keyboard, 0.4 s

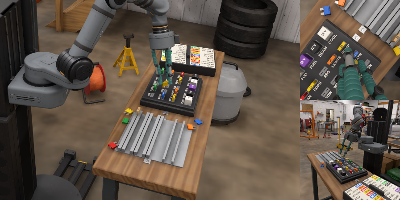R 156 814 1377, 23 93 -29, -42 -18 -89, 34. Base. Camera 927, 6 55 83, 99 -11 0

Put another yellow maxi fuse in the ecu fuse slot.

> d8 f15 w30 k4 q33 l6 x9
